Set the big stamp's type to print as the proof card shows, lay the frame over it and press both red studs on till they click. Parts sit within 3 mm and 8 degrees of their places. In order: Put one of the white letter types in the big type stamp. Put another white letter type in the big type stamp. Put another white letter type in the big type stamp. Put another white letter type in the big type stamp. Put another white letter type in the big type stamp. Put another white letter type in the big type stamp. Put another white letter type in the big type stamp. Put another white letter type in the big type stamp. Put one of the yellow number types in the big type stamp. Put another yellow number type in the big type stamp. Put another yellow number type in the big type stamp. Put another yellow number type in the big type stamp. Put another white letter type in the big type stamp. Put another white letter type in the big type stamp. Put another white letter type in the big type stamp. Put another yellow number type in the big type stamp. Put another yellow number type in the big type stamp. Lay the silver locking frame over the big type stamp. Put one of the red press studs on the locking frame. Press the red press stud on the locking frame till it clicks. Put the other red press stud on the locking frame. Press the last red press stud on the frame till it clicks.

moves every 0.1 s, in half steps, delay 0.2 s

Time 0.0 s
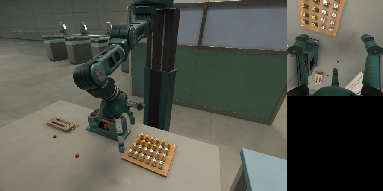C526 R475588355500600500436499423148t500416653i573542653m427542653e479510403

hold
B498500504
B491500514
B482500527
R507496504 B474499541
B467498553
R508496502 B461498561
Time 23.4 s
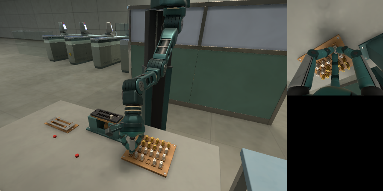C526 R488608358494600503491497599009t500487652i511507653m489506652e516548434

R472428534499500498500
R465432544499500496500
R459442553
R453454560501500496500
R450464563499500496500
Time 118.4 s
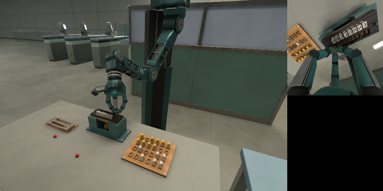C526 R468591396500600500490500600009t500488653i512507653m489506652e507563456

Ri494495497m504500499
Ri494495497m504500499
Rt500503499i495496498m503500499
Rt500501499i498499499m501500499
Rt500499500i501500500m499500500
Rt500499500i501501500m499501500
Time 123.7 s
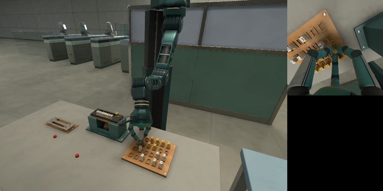C526 R495613374494600503490497599011t500486653i512507653m488507653e523565449

hold
hold
R500484500
R498468499
R492454506
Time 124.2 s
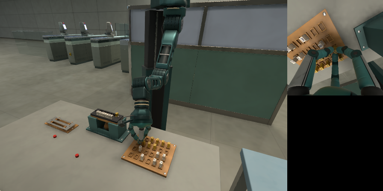C526 R495611374494600503490497599009t500487653i511506653m489506652e523565449

R484442512
R474428520501502498500
R464420527499502496500
R452426539499500496500
R442440546499500496500
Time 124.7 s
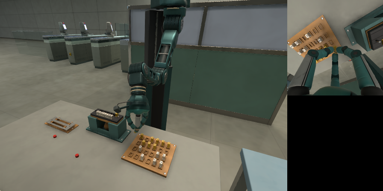C526 R491597377495600502491497600009t500487653i511506653m489506652e521564448

R432454552499500496500
R429468555499500496500
R434484551
R444498545501500498500
R458508534501500498500
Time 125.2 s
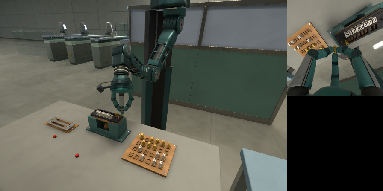C526 R474583390499600500491500600009t500487653i511506653m489506652e509561451

R469512523501500498500
R484516512
R495518505
R500518500
R501514498
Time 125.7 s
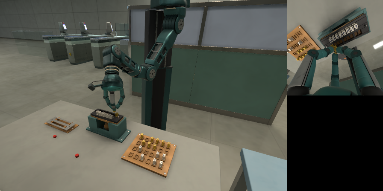C526 R465586397500600500491500600009t500487653i511506653m489506652e504560455

R502510501
R502506501
R500502500
hold
hold
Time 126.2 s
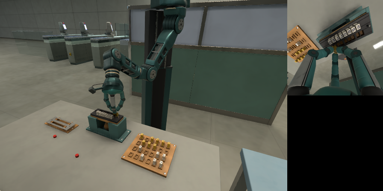C526 R465589397500600500491500600009t500487653i511506653m489506652e505561456

R500502500
hold
R500504500
R500506500
R500506500
R500506500
R500506500
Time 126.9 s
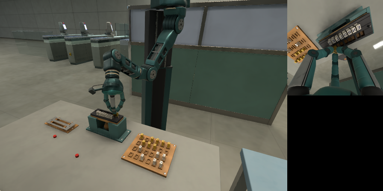C526 R465590397500600500491500600009t500487653i511506653m489506652e505562457

hold
R500504500
hold
hold
R500500500
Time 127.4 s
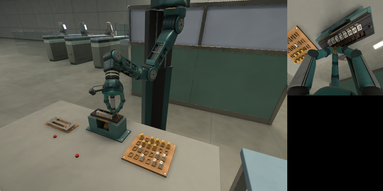C526 R465591397500600500491500600009t500487653i511506652m489506652e505562457

Rt500503499i496498499m503499499
Rt500501500i499499500m501500500
Rt500499500i501500500m499500500
Rt500499500m499501500
Rt500498499i502501499m498501499
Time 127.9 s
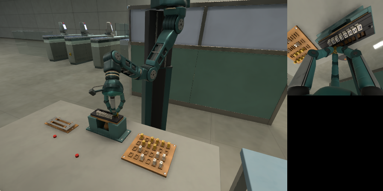C526 R465591397500600500491500600010t500486653i511507653m489507653e505562457

Rt500497500m498501500
Rt500497500i503502500m497502500
hold
hold
R500496500
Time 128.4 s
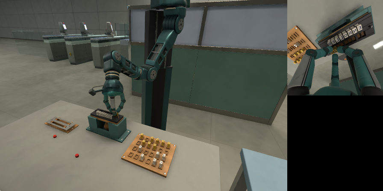C526 R465591397500600500491500600017t500483653i514508652m486508652e505562457

R500490500
R500482500
R500480500
R500486500
hold
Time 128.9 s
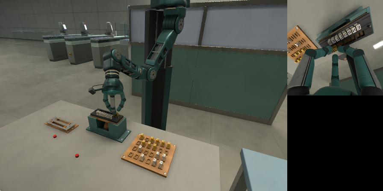C526 R465589397500600500491500600019t500482653i515509653m485509652e505561456

hold
hold
R513500491
R526500482
R541500472499500502500
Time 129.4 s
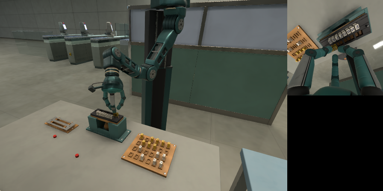C526 R466588396500600500491500600019t500482653i515509653m485509652e505561456

R553502465
R566506454501500502500
R576512448503500503500
R579520447501500504500
R577530446501500504500
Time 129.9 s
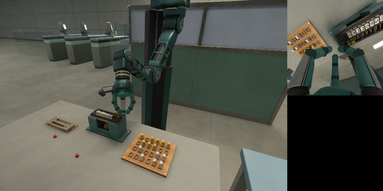C526 R481589386498600502491498600019t500482653i515509653m485509652e513562451

R574538448
R571544451501500502500
R563542459
R551536466499500502500
R538526475
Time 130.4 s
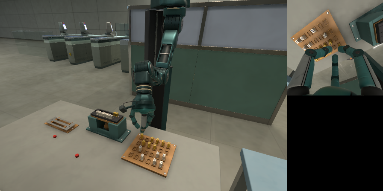C526 R501599372495600503491496600019t500482653i515509653m485509652e525563446

R526518482499500502500
R513510491
hold
hold
hold
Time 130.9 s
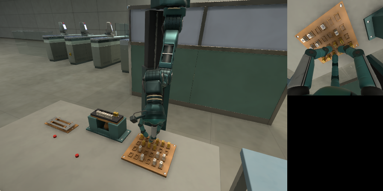C526 R507604368494600503491496600019t500482653i515509653m485509652e528563445

R502510501
R501522502
R499526502
R500526500
R500524500
R500520500
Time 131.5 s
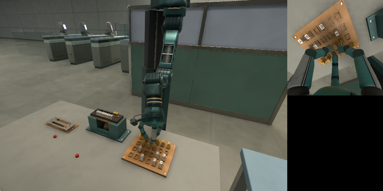C526 R507608368494600503491496600019t500482653i515509653m485509652e528564446

R500514500
R500510500
R500506500
R500502500
hold
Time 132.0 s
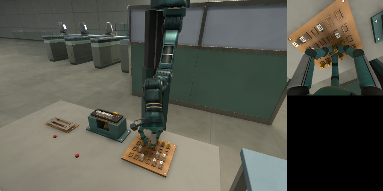C526 R507612368494600503491496600019t500482653i515509653m485509652e528564446

Rt500504500i497498500m502499500
Rt500506500i495497500m504497500
Rt500506500
Rt500506500i495497500m505497500
Rt500501499i499499499m505497500
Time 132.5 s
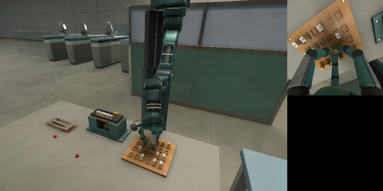C526 R507613368494600503491496600012t500486653i513507653m487508653e528564446

Rt500503499i496498498m502499499
Rt500505497i493496496m504498497
hold
hold
hold
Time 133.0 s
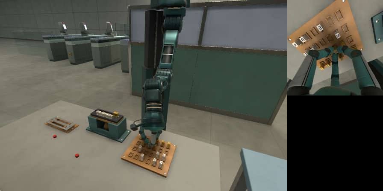C526 R507613368494600503491496600009t500488653i512507653m489506653e528564446

R500486500
R498470501
R490456508
R477448515
R465438524499500498500
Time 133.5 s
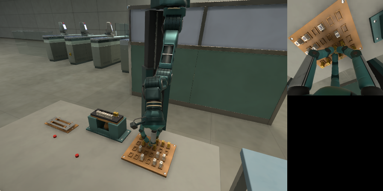C526 R507610368494600503491496600009t500488653i512507653m489506652e528564446

R452430531
R439434541501500496500
R429444549501500496500
R421454553499500496500
R419460555
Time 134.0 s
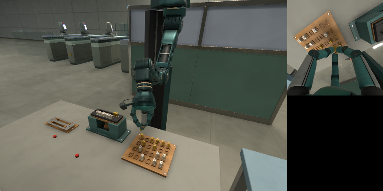C526 R494591377496600502491498600009t500488653i512507653m489506652e519562447

R417470554499500498500
R419480555499500496500
R426492550
R438502543501500498500
R454510531
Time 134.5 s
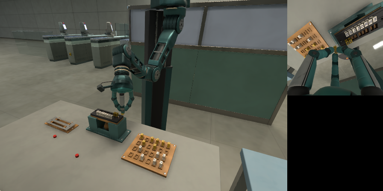C526 R472583392499600500491500600009t500488653i512507653m489506652e506560453

R467514522
R482516512500500500500
R497518503
R502516499
R501514498
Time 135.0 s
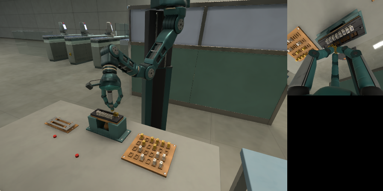C526 R462586398500600500491500600009t500488653i512507653m489506652e503560456

R500510500
R500508500
hold
hold
hold
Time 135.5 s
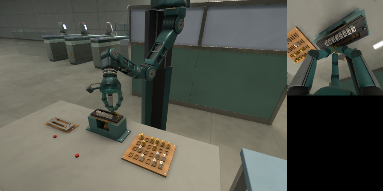C526 R462589398500600500491500600009t500488653i512507653m489506652e503561457

hold
R500502500
R500504500
R500506500
R500506500
R502506501
R502504501
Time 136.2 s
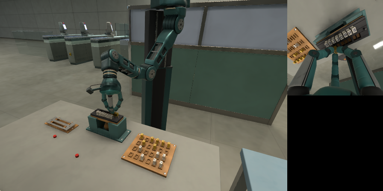C526 R462590398500600500491500600009t500488653i512507653m489506652e503561457

R500504500
hold
hold
hold
Rt500502499i497498498m502499499
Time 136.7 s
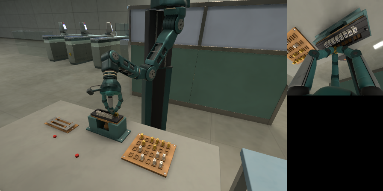C526 R462591398500600500491500600009t500488653i512507653m489506652e504561457

Rt500501500i499500500m501500500
Rt500499500i501501500m499500500
Rt500498500i501501500m498501500
Rt500498500i502501500m498501500
Rt500497500i502501500m497502500
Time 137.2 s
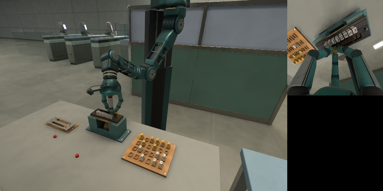C526 R462591398500600500491500600012t500487653i513508653m488507653e504561457

Rt500496500i503502500
hold
hold
Rt500498500
R500498500
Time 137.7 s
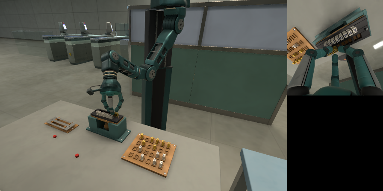C526 R462591398500600500491500600019t500483653i516509653m485509653e504561457

R500492500
R500486500i500500499
R500480500
R500482500t500501500
Ri499500500
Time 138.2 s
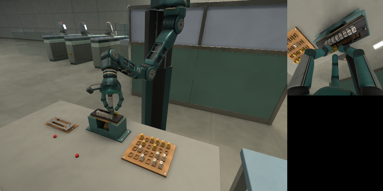C526 R462589398500600500491500600020t500481653i516509653m485509653e503561457

hold
hold
R514500493
R528500487
R543500480499500502500
R556500476
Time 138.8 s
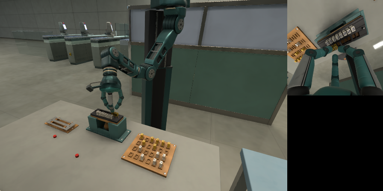C526 R464588397500600500491500600019t500482653i516509653m485509653e504561456

R573502468501500502500
R583506462
R588510460501500502500
R588516460
R587520461501500502500
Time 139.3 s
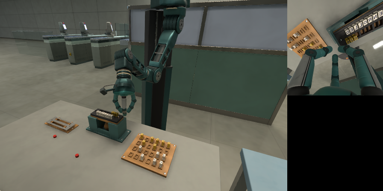C526 R480588390498600501491499600019t500482653i515509653m485509653e513564453

R585526461
R585528461501500502500
R583530462
R585532463499500502500
R582532464499500502500
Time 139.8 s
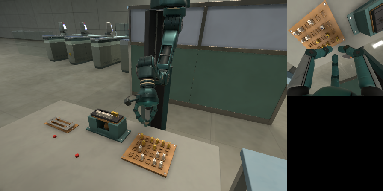C526 R506595378496600503491497600019t500482653i515509653m485509653e528567450

R573528468499498502500
R559522473499498502500
R543516480
R531512486
R517506492500500500500
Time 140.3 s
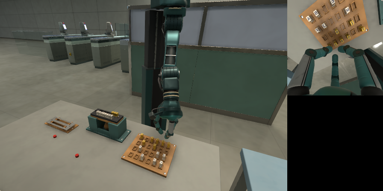C526 R525602370494600503490497599019t500482653i515509653m485509653e536566447

hold
hold
hold
R498510501
R498520501
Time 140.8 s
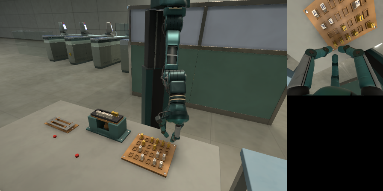C526 R529604368494600503490496599019t500482653i515509653m485509653e538566446

R499526502
R500528500
R500526500
R500520500
R500514500
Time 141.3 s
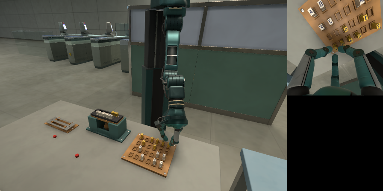C526 R529610368494600503490496599019t500482653i515509653m485509653e538567448

R500510500
hold
hold
R500500500t500503500i497498500m503498500
Rt500505500i495497500m505497500
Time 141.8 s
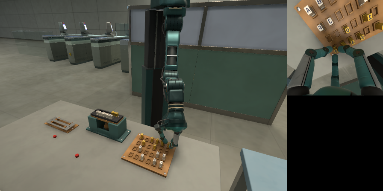C526 R528612368494600503490496599019t500482653i515509653m485509653e538567449

Rt500505500
Rt500505500i495497500m505497500
Rt500502499i498499499m502499499
Rt500504498i495497497m505497497
hold
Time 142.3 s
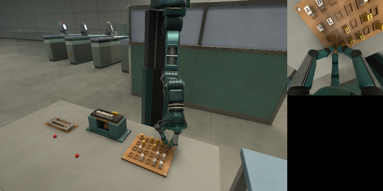C526 R528612368494600503490497599010t500487653i512507654m489507653e538567449

Rt500503498
hold
hold
R500484500
R498470501
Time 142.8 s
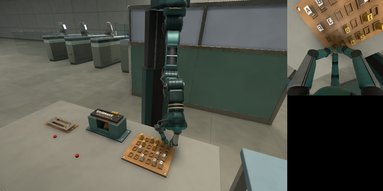C526 R528613368494600503490496599009t500487652i511507653m489506653e538567449

R488460505
R476454512
R459448520
R444446524499500498500
R429452533
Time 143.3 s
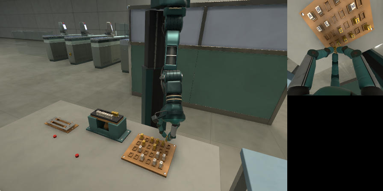C526 R523601371494600502490497599009t500487652i511507653m489506653e536567448

R417460538501500498500
R413464539501500498500
R413464539501500498500
R412466540501500498500
R412468540499500498500
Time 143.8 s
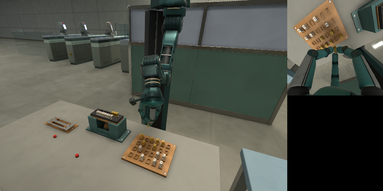C526 R504591380496600501490498600009t500487652i511507653m489506653e527566449

R412472540
R410478540501500498500
R408486541501500496500
R410492542
R422498537
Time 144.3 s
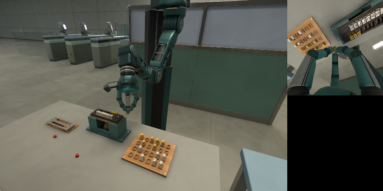C526 R477583392499600501490499600009t500487652i511507653m489506653e510562452

R436504530498502499500
R452510522
R467512516500500500500
R484516506
R496518501
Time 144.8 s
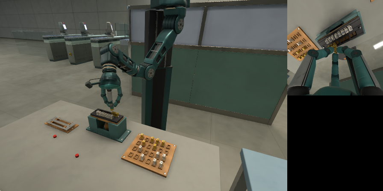C526 R461584399500600500491500600009t500487652i511507653m489506653e502559456

R500516500
R500514500
R502510501
R502506501
R500504500
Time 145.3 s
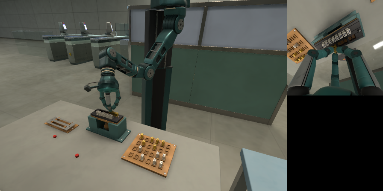C526 R460589400500600500491500600009t500487652i511507653m489506653e502560457

hold
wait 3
R500500500
R500504500
R500506500
R500506500
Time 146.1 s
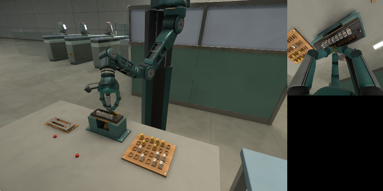C526 R460590400500600500491500600009t500487652i511507653m489506653e502561458

R500506500i496496497m504498498
hold
R502504501
hold
hold
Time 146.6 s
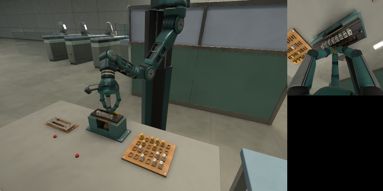C526 R460591400500600500491500600009t500487652i511507652m489506653e502561458

hold
Rt500501500i498498499m502499499
Rt500501500i499500500m501500500
Rt500499500i501500500m499500500
Rt500498500i501501500m498501500
Rt500497500i502501500m498501500
Rt500497500i503501500m497502500
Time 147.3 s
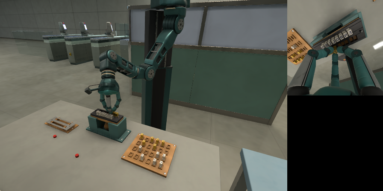C526 R460591400500600500491500600011t500486653i513507653m488507653e503561458

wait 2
Rt500499500
hold
R500498500
R500492500
R500486500
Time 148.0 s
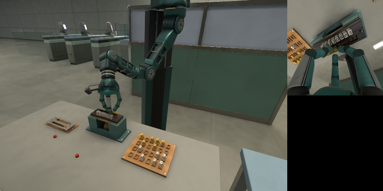C526 R460591400500600500491500600018t500482653i515509653m485509653e503561458

R500480500
R500482500
hold
hold
hold
